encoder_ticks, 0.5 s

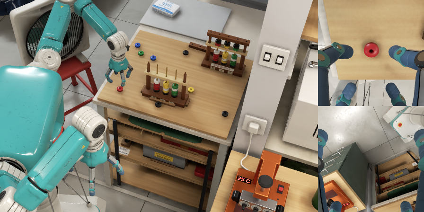R joints 147 78 -95 93 135 -115 -40, 349 -296 1198, 0 0 -100, 0 100 0, 126, tips 0 -73 123, 72 0 123, 0 72 123, -72 0 123. L joints 71 107 -72 133 -81 74 69, 322 411 842, -1 0 -100, 89 46 0, 63, tips 0 38 123, 38 0 123, 0 -38 123, -38 0 123. Torso joints 314. Base. Camera 543 -1028 2349, -2 65 -76, 100 6 3
3717,2939,965,3104,3582,739,1594,126,0,-73,123,72,0,123,0,72,123,-72,0,123,2854,3266,1234,3557,1126,2895,2838,63,0,38,123,38,0,123,0,-38,123,-38,0,123,314,0,0,2048

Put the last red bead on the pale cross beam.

3717,2939,965,3104,3582,739,1594,126,0,-73,123,72,0,123,0,72,123,-72,0,123,2833,3256,1223,3558,1100,2872,2846,53,0,33,123,33,0,123,0,-33,123,-33,0,123,314,0,0,2048
